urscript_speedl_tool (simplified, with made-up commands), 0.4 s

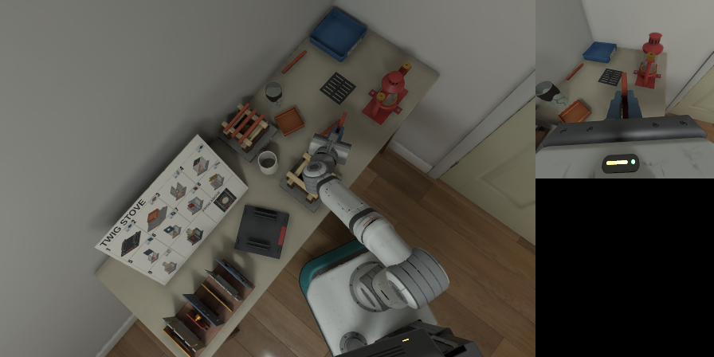R 113 1161 471, 33 50 80, 93 -3 -36, 10. Camera 1340, -8 96 27, 100 9 0

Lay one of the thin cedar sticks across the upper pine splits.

speedl(in_tool([-0.148, -0.102, -0.150, -0.39, -0.17, 0.32]), a=5)
rq_move(241)
